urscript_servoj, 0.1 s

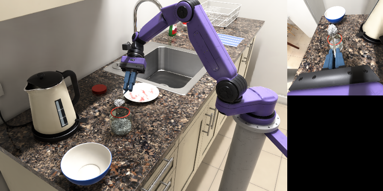R joints -2 57 37 93 43 82 43, 449 -192 135, 35 68 -65, 89 -46 0, 10. Camera 565 611 624, -18 -82 -54, -98 22 0
servoj([-0.0399, 1.0021, 0.6444, 1.6225, 0.7489, 1.4280, 0.7554])
rq_move(229)

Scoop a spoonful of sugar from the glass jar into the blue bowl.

servoj([-0.0956, 1.0234, 0.6259, 1.6570, 0.7845, 1.3843, 0.7778])
rq_move(255)
